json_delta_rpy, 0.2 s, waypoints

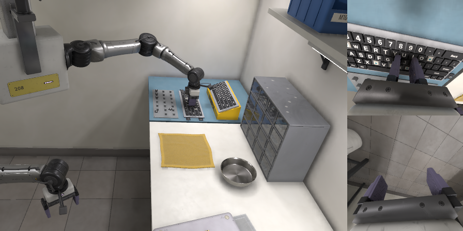R 561 -82 695, 0 0 -100, 0 -100 0, 94. L 324 757 777, -3 2 -100, 84 -54 -4, 24. Camera 1301 -225 1591, -63 55 -55, 61 79 9

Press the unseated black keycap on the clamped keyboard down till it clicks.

{"right": {"position": {"x": -0.1, "y": -1.1, "z": -0.3}, "rotation": {"roll": -0.1, "pitch": 0.0, "yaw": 0.0}}, "left": {"position": {"x": -0.1, "y": 0.0, "z": -16.9}, "rotation": {"roll": 0.3, "pitch": 0.3, "yaw": 0.0}, "grip": 0.26}}
